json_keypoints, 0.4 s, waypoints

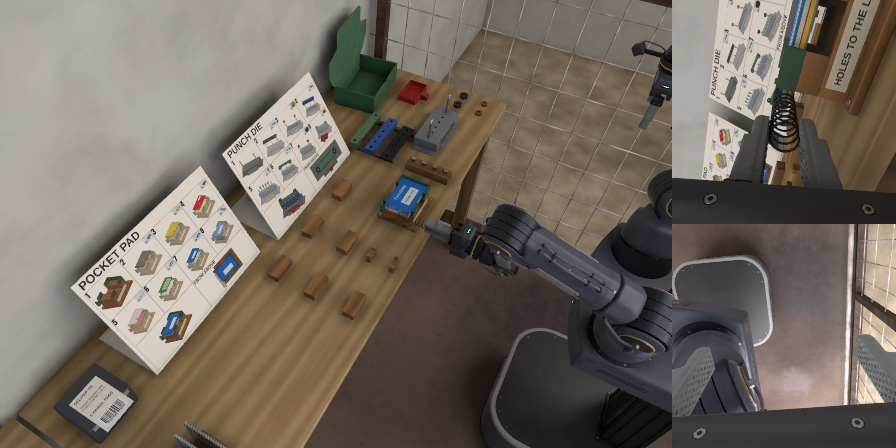R 201 -326 353, 0 0 -100, 0 -100 0, 110. L 587 67 67, 100 0 0, 0 -15 -99, 22. Base. Camera 342 1005 1196, 32 -55 -77, -86 -50 0
{"right": {"points": [201.1, -325.8, 472.9, 200.8, -260.9, 352.9, 200.8, -390.9, 352.9]}, "left": {"points": [467.1, 66.3, 67.2, 587.1, 63.5, 46.2, 587.1, 69.8, 87.6]}, "base": [0.0, 0.0, 0.000]}

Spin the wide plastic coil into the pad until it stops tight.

{"left": {"points": [468.5, 66.0, 66.5, 588.5, 80.8, 52.6, 588.5, 51.6, 80.5]}, "base": [0.1, 0.1, 0.000]}
